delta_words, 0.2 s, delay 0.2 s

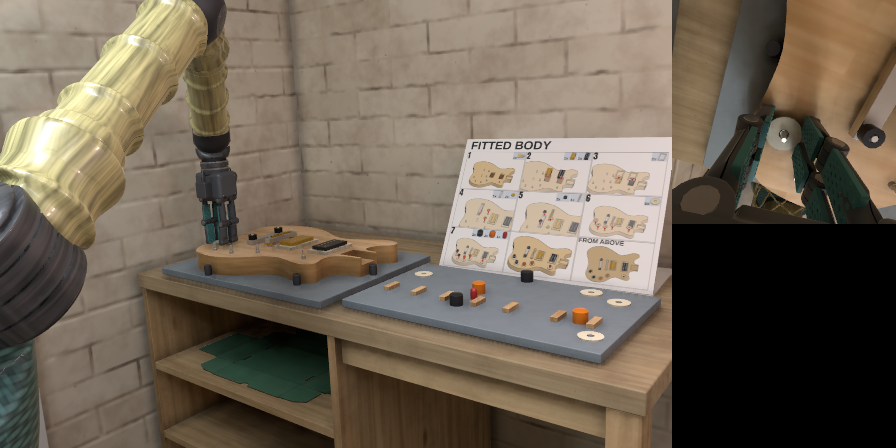R -285 298 1450, 0 100 0, 80 0 -60, 31. Camera 1257, -1 20 98, 100 6 0

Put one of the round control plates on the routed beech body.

R down 4 tipaway 0 close 30
